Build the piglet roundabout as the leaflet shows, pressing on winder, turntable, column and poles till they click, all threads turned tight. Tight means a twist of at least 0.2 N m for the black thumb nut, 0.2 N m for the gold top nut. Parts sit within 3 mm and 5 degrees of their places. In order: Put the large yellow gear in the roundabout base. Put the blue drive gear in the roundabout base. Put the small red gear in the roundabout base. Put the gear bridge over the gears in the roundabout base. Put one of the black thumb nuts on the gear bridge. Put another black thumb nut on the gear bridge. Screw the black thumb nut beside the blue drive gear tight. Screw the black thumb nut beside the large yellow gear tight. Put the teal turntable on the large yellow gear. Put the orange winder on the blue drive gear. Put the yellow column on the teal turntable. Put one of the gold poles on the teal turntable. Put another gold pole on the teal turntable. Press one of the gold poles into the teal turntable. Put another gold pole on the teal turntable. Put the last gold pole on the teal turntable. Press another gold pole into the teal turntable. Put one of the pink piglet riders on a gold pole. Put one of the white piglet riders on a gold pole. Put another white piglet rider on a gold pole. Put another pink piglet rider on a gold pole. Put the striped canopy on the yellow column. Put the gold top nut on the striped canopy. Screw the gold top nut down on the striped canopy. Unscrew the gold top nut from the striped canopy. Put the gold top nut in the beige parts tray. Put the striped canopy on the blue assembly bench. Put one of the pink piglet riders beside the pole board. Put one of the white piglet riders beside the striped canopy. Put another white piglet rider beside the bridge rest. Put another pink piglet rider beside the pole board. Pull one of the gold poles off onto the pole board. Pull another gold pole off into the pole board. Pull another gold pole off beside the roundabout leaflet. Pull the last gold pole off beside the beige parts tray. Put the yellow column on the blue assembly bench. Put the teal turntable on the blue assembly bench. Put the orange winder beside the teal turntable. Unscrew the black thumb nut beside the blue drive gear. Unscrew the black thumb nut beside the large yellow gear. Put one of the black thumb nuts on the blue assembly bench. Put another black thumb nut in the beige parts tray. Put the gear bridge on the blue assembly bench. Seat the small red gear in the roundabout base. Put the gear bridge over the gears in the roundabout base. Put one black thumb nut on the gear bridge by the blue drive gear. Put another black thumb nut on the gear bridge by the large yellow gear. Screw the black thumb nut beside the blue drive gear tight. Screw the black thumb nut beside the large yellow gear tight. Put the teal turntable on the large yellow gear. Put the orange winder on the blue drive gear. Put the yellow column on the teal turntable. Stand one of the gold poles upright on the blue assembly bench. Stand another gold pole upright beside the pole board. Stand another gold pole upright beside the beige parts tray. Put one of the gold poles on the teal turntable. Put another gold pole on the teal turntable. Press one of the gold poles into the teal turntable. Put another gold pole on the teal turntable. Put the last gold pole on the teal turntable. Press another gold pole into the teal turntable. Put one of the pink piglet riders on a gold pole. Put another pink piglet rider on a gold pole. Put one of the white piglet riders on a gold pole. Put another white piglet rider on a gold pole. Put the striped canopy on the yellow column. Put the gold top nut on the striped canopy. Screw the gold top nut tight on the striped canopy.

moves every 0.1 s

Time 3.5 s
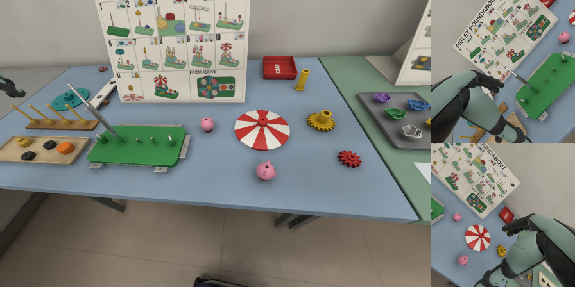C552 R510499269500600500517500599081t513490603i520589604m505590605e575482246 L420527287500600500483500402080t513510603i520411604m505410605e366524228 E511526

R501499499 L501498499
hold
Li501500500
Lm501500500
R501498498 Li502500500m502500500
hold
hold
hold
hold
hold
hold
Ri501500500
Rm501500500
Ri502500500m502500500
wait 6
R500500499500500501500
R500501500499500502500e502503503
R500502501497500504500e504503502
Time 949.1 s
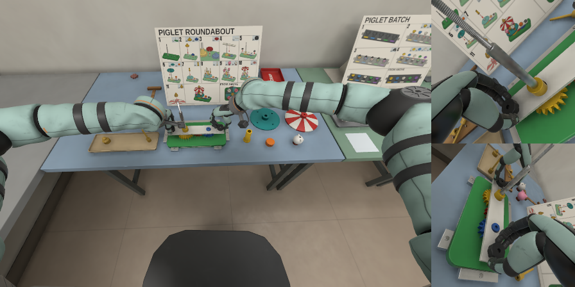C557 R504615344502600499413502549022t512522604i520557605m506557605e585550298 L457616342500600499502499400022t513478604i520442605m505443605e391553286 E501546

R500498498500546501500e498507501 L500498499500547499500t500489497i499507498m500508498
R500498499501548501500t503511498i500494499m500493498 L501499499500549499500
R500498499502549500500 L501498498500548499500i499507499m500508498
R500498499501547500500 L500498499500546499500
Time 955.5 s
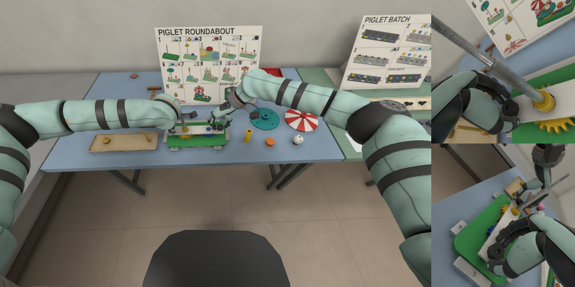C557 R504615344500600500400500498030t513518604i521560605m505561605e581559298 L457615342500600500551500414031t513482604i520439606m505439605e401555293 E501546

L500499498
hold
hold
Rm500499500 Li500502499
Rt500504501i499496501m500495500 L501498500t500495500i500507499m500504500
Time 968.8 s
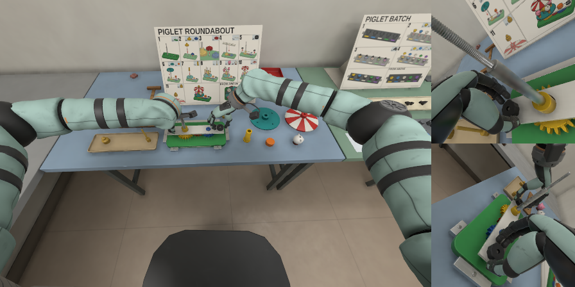C557 R504615343500600500400500499030t512518604i520561606m506561606e581559298 L457615341500600500551500414030t512482604i520439605m505439605e401554293 E501546

hold
Rt501500500
hold
L500500499
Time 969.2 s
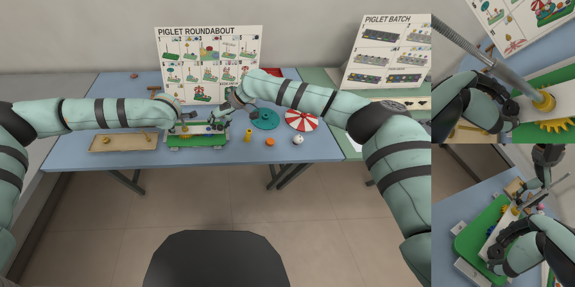C557 R504615343500600500400500499030t513518604i520561606m506561606e581560298 L457615341500600500551500414030t512482604i520439605m505439605e401554293 E501546

L500500499
hold
hold
R501498499t500504500i500494500m500495500 Lt500495500i500505500m500505500
Rt500505500m500494500
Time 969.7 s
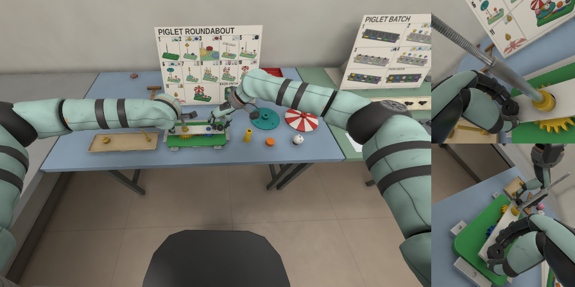C557 R504615343500600500400500499026t513520604i520558606m506559606e581559298 L457615342500600500551500414026t512480604i520441605m505441605e401554293 E501546

Ri500494500m500494500 Lt500495500i500505500m500505500
R501499499501504500500t500501500i500498500m500499500 L500498498500504500500t500498500i500501500m500501500
R501499499501523499500t500505499i500496499m500497499 L500498498500523500500t501493499i500503499m500503499
R501499499500543498500t501511497i499494498m499495497 L500498499500542500500t501489497i499506498m500505498
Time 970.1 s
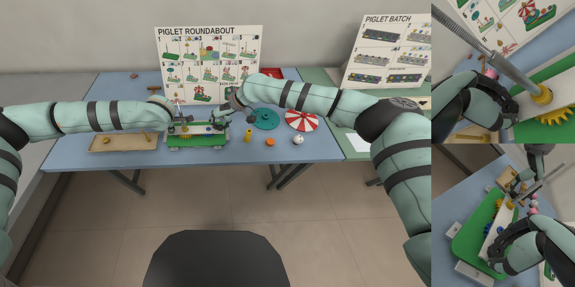C557 R504615343502600500403502523022t513522604i520556606m506556606e583557297 L457615341500600499530499404021t513477605i520443606m505444605e398555291 E501546

R500498498500548500500t501513497i499492498m499493497 L500498499500548500500t501488497i499508498
R500498497500546501500i499493498e502487500 L500498499500547499500t500487496i499509498m500507497e476492480
R501498498500546501500t502513497i499492498m500492498e497505501 L500498499500548499500
R501498499501548500500 L501498498500549499500m500507498
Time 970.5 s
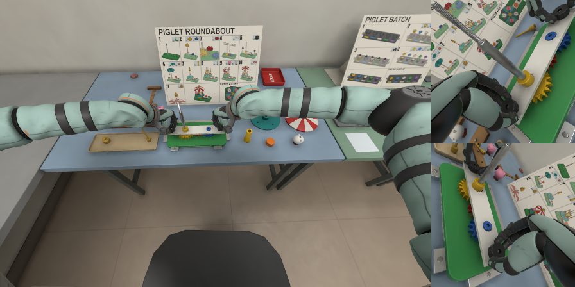C557 R504615343501600499442502581020t512523604i521555606m505556606e585551298 L457616341499600499458498409019t513476604i520444605m505444605e387552283 E501546

R501498499501549500500m500492497 L501498498500549499500
R501497499501547500500 L500498499500547499500
R501497499501543499500 L500498499501542499500e504512503
R501498499501526499500 L501497499501526499500
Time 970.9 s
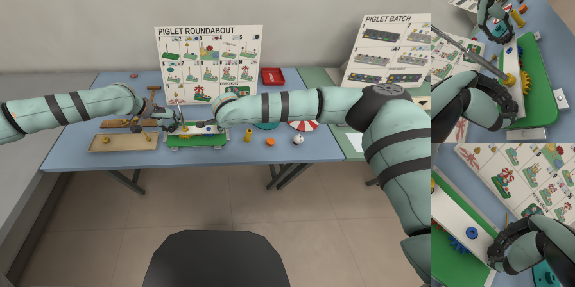C557 R504615343500600499503501600020t513523604i521555606m505555605e575552301 L457615341500600500412500453019t512476604i520444605m505444605e386551281 E501546

R500497498501509499500
R501497498t502511497i498494498m500494498
Rt502508498i499495498m500495498
hold
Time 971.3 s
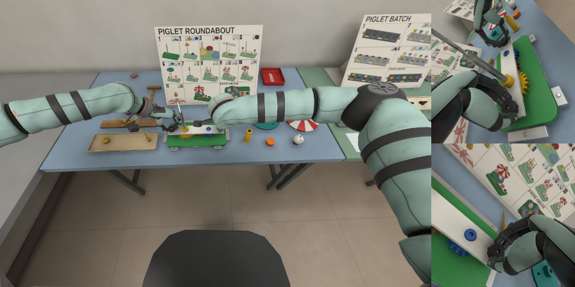C557 R504615343501600500507500600020t513522605i521555605m506556605e573552301 L457615341500600500410500456019t512476604i520444605m505444605e386552281 E501546

Rt502509498
R501497498
R501496497
hold
Rt502510497i498493498m499493497
Rt502511497i498492498
Rt502513496i498491498m500492497
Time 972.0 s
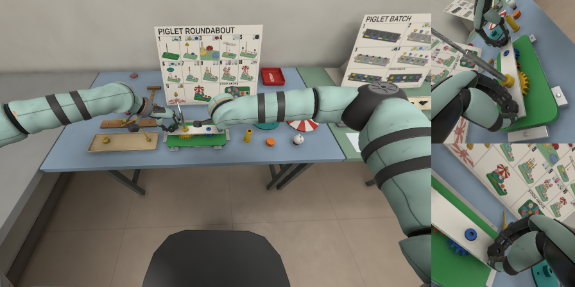C557 R504615343501600500507500600020t513523604i520556605m505556605e573551301 L457615341500600500410500456019t512476604i520444605m505444605e386552281 E501546

R501496498500499500500t501506499i499495499m500496499 L501498498500499500500t501494499i499504499m500503499
R501496498500496500500t500499500i501500500m501500500 L501497498500496500500t500501500i500501500m500501500
R501497498500485501500i500501500m500501500 L501498498500485500500i500499500m500499500
R501497498500469501500t500498500i500501500m500502500 L501499498500468501500t500501500i500498500m500498500
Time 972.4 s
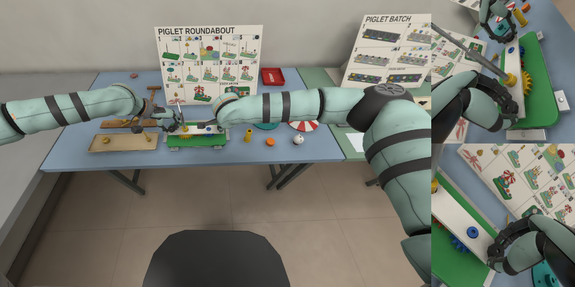C557 R504615343501600499489501599023t513522604i521557606m506558606e576552300 L457616341500600499419499441022t512478604i521443606m505443606e386551281 E501546

R501498498500457500500t500498500i500502500m500502500 L501498498500458501500t500502500i500498500m500498500
R501499498500452500500t500497500i500502499m500503499 L501498499500453500500t500503500i500497500m500498500
R501499499499451501500t500497500i500503499m500503499 L501498500501451500500t500503500i500497500m500497500
R501499499499451501500 L500498500502450500500m500498499
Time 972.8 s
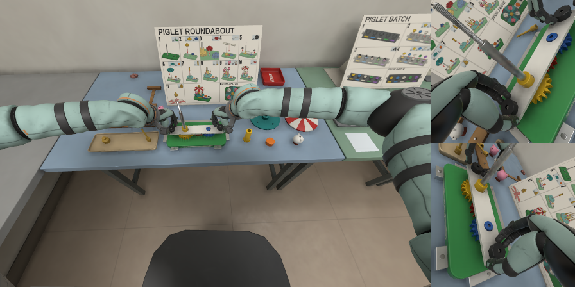C557 R504615343502600499426502567029t513519604i521560605m505561605e585552298 L457615341500600499478499402028t512480604i521440606m505439606e387551283 E501546

R501498501500452501500 L500498500501451500500
R501498501500451501500m500499500 L501498499500450501500t501501500
R500498500500451502500m500499500 L501499499500451502500t501501500
R500498498500467502500t499499500 L501498499501468502500m501500500
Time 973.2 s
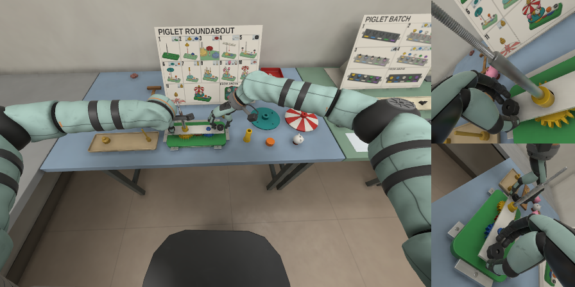C557 R504615343501600501400501503031t513518604i521561605m505561605e583558298 L457615341501600500547499412030t513481604i521439606m505439605e398555291 E501546

Lt500501500
R500498498500498500500 L500498498500498501500
hold
hold
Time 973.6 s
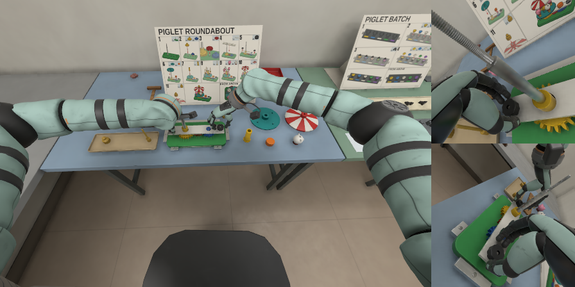C557 R504614343500600501400500498031t513518604i521561605m505561605e581559298 L457615341500600500551500414030t513482604i521439606m506439605e401555293 E501546

hold
hold
R500499499
R500499500
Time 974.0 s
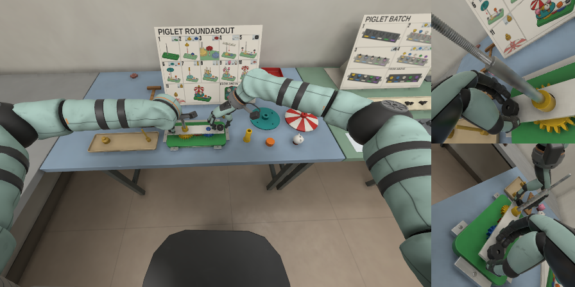C557 R504615343500600501400500498031t512518604i521561605m505561605e581559298 L457615341500600500551500414030t513482604i521439606m506439605e401555293 E501546

hold
R500499499
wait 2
R500499498t500505500i499496500m500495500 Lt500495500i499507499m500504500
R500499498499500500500
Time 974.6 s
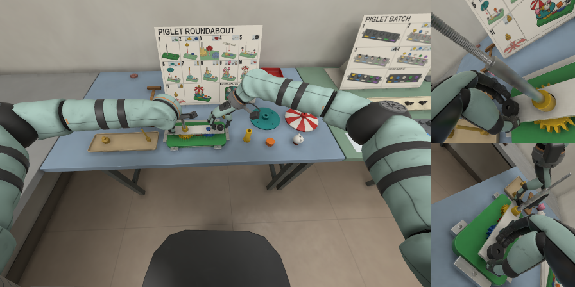C557 R504615343500600501400500498030t512518604i520561605m505560605e581560298 L457615341500600500551500414029t513481604i521440606m506439605e401555293 E501546

Rt500505500i500496500m500495500 Lm500504500
R500498499500504500500t500504500i500496500m500496500 L500498499500503500500t500499500i500499500m500504500
R501499499501523500500t500501500i500501500m500499500 L500498499499522500500t500497499i500501500m500501500
R501499499500543499500t501506499i500499500m500498499 L500498499500543500500t501492498i499504499m500502499
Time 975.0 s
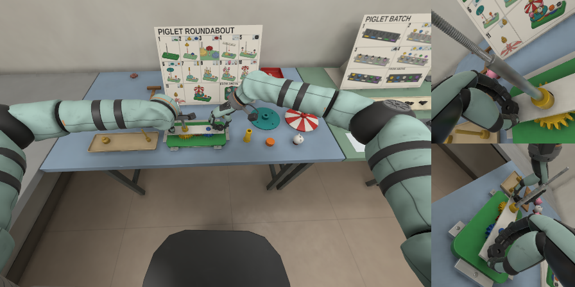C557 R504615343501600500401501514023t512522605i520557605m505556606e583558297 L457615341500600499539499408023t513479604i520443605m506443605e398555291 E501546

R500498498500548500500t501511497i499496499m500496498 L500498498500549500500t501490498i499505499m500503499
R499498497500547501500t502513496i499494498m500493497 L499498498500547499500t500490497i499506498m500504498
R499498497500546501500e496500501 L500499499500547499500t500490497i499507498m500505498e482490484
R500497498501548500500t503512497i499495499m499491497 L500499498500549499500
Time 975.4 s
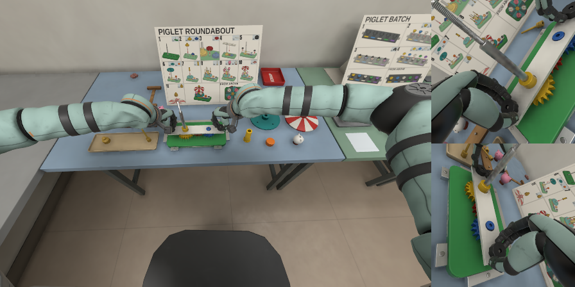C557 R504616343501600498434502575020t511524604i520556605m506557605e585551298 L457616341499600499467499406020t513476604i520444605m505443605e387553283 E501546

R500497499501549500500 L500498498500549499500t500490497
R500497499501548500500 L500498499500547499500
R500497499501543499500 L500498500501542499500e504512503
R500497499501526499500 L501497499501526499500
